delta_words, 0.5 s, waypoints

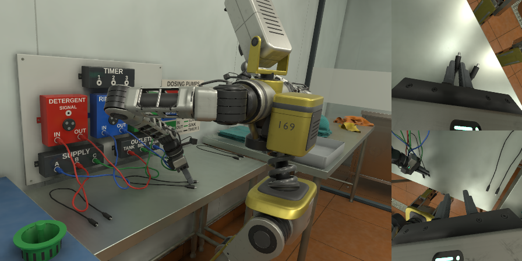R 187 182 1255, -30 93 -21, 16 26 95, 30. L 13 444 995, 49 87 8, 17 0 -99, 11. Base. Camera 460, 2 24 97, 100 -8 0

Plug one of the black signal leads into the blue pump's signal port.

L right 21 up 65 near 18 tipaway 0 close 11 B500500500
